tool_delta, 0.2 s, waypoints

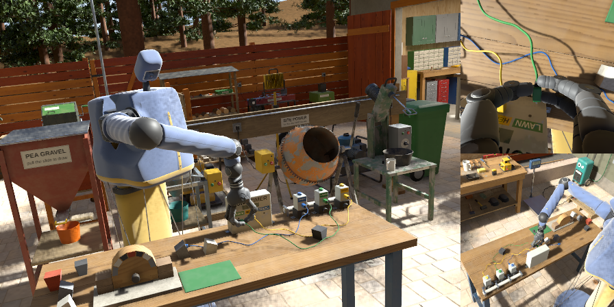R -11 770 1669, 8 100 2, -91 8 -40, 7, tips 0 -17 158, 15 9 159, -15 16 159. Base. Camera 852, -2 25 97, 100 9 0

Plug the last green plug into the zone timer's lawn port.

R476497511490490512493t500520488i500485491m500484491 B500500500
